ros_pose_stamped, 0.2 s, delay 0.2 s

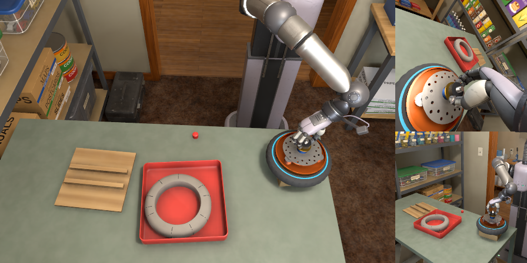R 568 -3 164, 0 0 -100, 31 -95 0, 29, tips 12 19 105, 20 60 105, 5 60 105, -9 34 49. Base. Camera 1128 -301 984, -58 -3 -81, -5 100 0
pose: {position: {x: 0.5679, y: -0.0031, z: 0.1640}, orientation: {x: -0.988, y: -0.154, z: 0.000, w: 0.000}}
gripper: {position: 0.0287}
thumb: {thumb_x: 0.0119, thumb_y: 0.0187, thumb_z: 0.1045}
index: {index_x: 0.0200, index_y: 0.0598, index_z: 0.1052}
middle: {middle_x: 0.0049, middle_y: 0.0602, middle_z: 0.1053}
ring: {ring_x: -0.0086, ring_y: 0.0343, ring_z: 0.0487}
base: {forward: 0.0000, left: 0.0000, turn_left: 0.000}

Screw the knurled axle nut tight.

pose: {position: {x: 0.5677, y: -0.0047, z: 0.1640}, orientation: {x: -0.899, y: -0.437, z: 0.001, w: 0.000}}
gripper: {position: 0.0383}
thumb: {thumb_x: 0.0130, thumb_y: 0.0137, thumb_z: 0.1046}
index: {index_x: 0.0200, index_y: 0.0649, index_z: 0.1052}
middle: {middle_x: 0.0049, middle_y: 0.0642, middle_z: 0.1053}
ring: {ring_x: -0.0086, ring_y: 0.0339, ring_z: 0.0509}
base: {forward: 0.0001, left: -0.0001, turn_left: 0.000}
